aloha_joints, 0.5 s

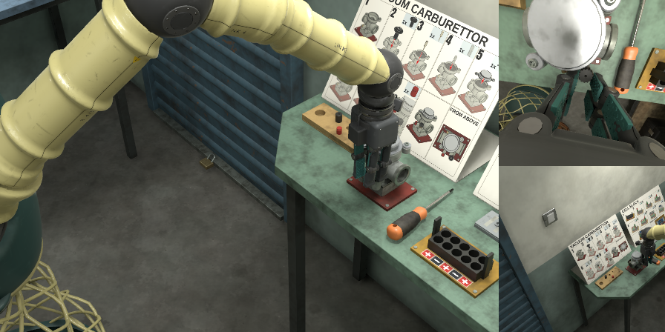R joints 139 16 8 93 -23 -50 6, 806 -294 99, 0 0 -100, 9 -100 0, 21. Torso joints 511. Camera 176 -1190 1051, 29 70 -65, 90 -42 -5
[2.432, 0.273, 0.145, 1.618, -0.399, -0.868, 0.106, 0.18, 0.511]

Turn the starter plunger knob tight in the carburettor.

[2.399, 0.400, 0.273, 1.602, -0.610, -0.937, -0.475, 0.32, 0.511]
